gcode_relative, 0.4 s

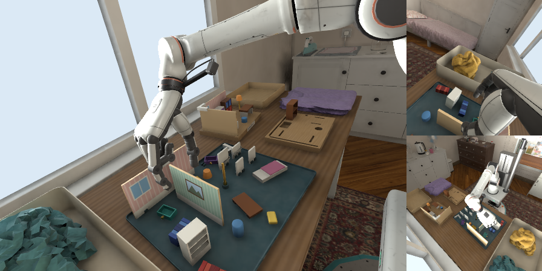R 601 268 176, -23 0 -97, 3 100 -1, 47, tips 21 19 176, 21 113 178, 9 62 105, -14 57 94, -30 56 85. Base. Camera 267 529 486, 60 -65 -47, -78 -61 -14

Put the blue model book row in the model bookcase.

G91 G1 X1.9 Y44.2 Z-62.4 A-0.3 B-0.8 C5.2 S47.0
